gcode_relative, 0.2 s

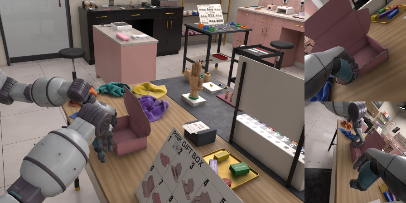R 477 -202 139, 9 0 -100, 51 86 4, 40, tips 22 28 153, 30 88 155, 5 89 155. L 577 73 55, -1 0 -100, -100 4 1, 0, tips 23 -47 153, 33 -66 155, 6 -65 153. Base. Camera 223 -1066 794, 42 80 -44, 89 -45 3

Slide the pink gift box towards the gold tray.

T1 G91 G1 X0.0 Y0.0 Z0.0 A0.0 B0.0 C0.0 S40.3
T2 G91 G1 X-0.2 Y0.0 Z1.0 A0.0 B0.0 C0.0 S0.2
T2 M100 (thumb) -0.2 7.1 1.9
T2 M100 (index) 1.0 -3.9 1.5
T2 M100 (middle) -0.1 -1.6 0.5
